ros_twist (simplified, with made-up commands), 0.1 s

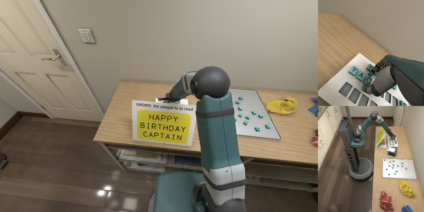R 616 199 36, -9 15 -98, 99 7 -8, 17, tips 15 24 124, 16 67 125, 7 45 63. Base. Camera 16 182 747, 63 7 -77, 12 -99 0

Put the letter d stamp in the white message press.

twist: {linear: {x: 0.000, y: -0.001, z: 0.029}, angular: {x: 0.00, y: 0.00, z: 0.00}}
gripper: {position: 0.018}
thumb: {thumb_x: 0.000, thumb_y: 0.000, thumb_z: 0.000}
index: {index_x: 0.000, index_y: 0.000, index_z: 0.000}
middle: {middle_x: 0.000, middle_y: 0.000, middle_z: 0.000}
cmd_vel: {linear: {x: 0.000, y: 0.000}, angular: {z: 0.00}}
